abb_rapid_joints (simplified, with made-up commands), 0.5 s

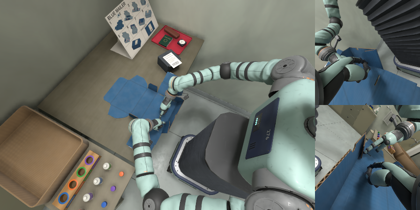R joints 36 32 -45 92 80 -71 -11, 440 -69 760, -2 -3 -100, 26 96 -4, 0, tips 28 66 80, 25 94 101, 4 34 54. L joints 54 34 -60 80 116 -78 -50, 431 56 782, 0 0 -100, 40 92 0, 0, tips 28 -66 79, 24 -93 102, 4 -34 54. Torso joints 260. Base. Camera 354 274 1574, 16 -40 -91, -89 -46 5
T_ROB_R: MoveAbsJ [36.1,31.7,-44.6,91.7,80.2,-70.6,-11.5], v10, fine, tool0;
T_ROB_R: g_MoveTo 0.0;
T_ROB_R: Set_thumb [27.5,65.7,79.8];
T_ROB_R: Set_index [24.5,94.2,101.3];
T_ROB_R: Set_middle [4.4,34.1,54.1];
T_ROB_L: MoveAbsJ [53.6,33.8,-60.3,80.0,115.6,-78.2,-49.7], v10, fine, tool0;
T_ROB_L: g_MoveTo 0.0;
T_ROB_L: Set_thumb [27.8,-65.7,79.3];
T_ROB_L: Set_index [23.8,-93.1,101.8];
T_ROB_L: Set_middle [4.3,-33.7,54.0];
Set_torso [259.7];
Set_base [0.0,0.0,0.0];

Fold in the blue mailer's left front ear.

T_ROB_R: MoveAbsJ [36.7,31.2,-45.8,90.5,78.7,-72.0,-10.1], v10, fine, tool0;
T_ROB_R: Set_thumb [28.0,66.3,79.2];
T_ROB_R: Set_index [21.5,76.1,106.4];
T_ROB_R: Set_middle [4.4,33.3,54.4];
T_ROB_L: MoveAbsJ [53.8,33.2,-60.4,79.2,116.0,-78.7,-50.4], v10, fine, tool0;
T_ROB_L: g_MoveTo 0.6;
T_ROB_L: Set_thumb [27.8,-65.7,79.7];
T_ROB_L: Set_index [25.2,-93.7,101.3];
T_ROB_L: Set_middle [4.4,-34.4,54.2];
Set_base [0.1,0.0,0.0];
